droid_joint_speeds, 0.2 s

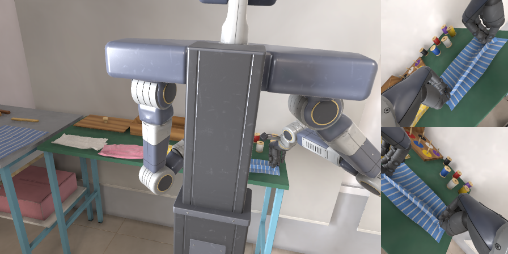R joints 74 47 -107 107 27 -57 31, 453 -183 24, 0 0 -100, 97 26 0, 0, tips 14 37 123, 20 46 124, 4 45 125, -13 47 122, -28 49 109. L joints -17 7 -18 102 -11 -74 20, 431 6 24, 0 0 -100, -97 26 0, 0, tips 15 -36 123, 22 -47 125, 5 -45 125, -13 -47 122, -27 -48 110. Torso joints 596. Base. Camera -630 -47 631, 90 19 -40, 22 -97 4

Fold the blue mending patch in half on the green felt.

[0.07, -0.02, -0.07, 0.05, -0.04, 0.00, 0.01, 1.00, -0.004, -0.028, 0.014, 0.003, 0.039, 0.013, -0.003, 0.031, 0.005, 0.000, 0.023, 0.000, -0.005, 0.025, 0.000, -0.01, -0.07, -0.01, 0.04, -0.03, 0.02, 0.02, 1.00, -0.002, 0.031, 0.014, 0.006, -0.040, 0.017, -0.005, -0.028, 0.008, 0.000, -0.021, 0.000, -0.011, -0.035, 0.005, 0.000, 0.000, 0.000, 0.00]
